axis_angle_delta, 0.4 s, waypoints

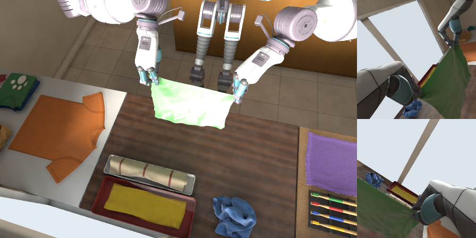R 674 -132 1173, 9 0 -100, 100 0 9, 0, tips 20 50 153, 32 61 155, 6 61 155. L 670 162 1174, 21 -12 -97, -85 48 -25, 0, tips 14 -57 150, 30 -55 152, 7 -67 157. Base. Camera 1101 118 1812, -42 -17 -89, -26 96 -7

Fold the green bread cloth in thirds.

right position: -0.4 -0.1 -0.2; rotation: 0.98 0.21 0.05 0.6; gripper: 0.0; thumb: 0.5 3.0 -1.3; index: -0.3 -2.0 -1.0; middle: 0.1 -1.1 -0.6
left position: -0.4 0.2 -0.2; rotation: 0.98 0.19 0.02 0.3; gripper: 0.0; thumb: 1.0 -2.3 -1.0; index: -0.2 1.4 -0.7; middle: 0.0 1.6 -0.8
base: 0.0 0.0 0.0
